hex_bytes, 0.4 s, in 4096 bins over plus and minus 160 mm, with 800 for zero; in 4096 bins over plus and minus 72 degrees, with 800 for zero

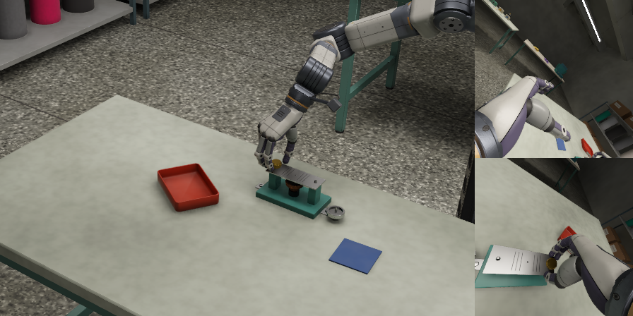R 134 994 1606, 0 100 0, -83 0 -56, 34, tips 15 22 125, 24 71 126, 7 71 125, -10 40 66, -21 39 60. L 731 798 1219, -95 0 30, 30 7 95, 96, tips 15 12 123, 21 -106 124, 4 -106 125, -13 -107 122, -28 -104 102. Base. Camera 1082, 2 52 85, 100 -4 0

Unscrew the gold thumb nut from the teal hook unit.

8038068027F980CD39C3A80484780B8007B48008007BD803800800800800800800800800800800800800000800800800800800800800800800800800800800800800800800800
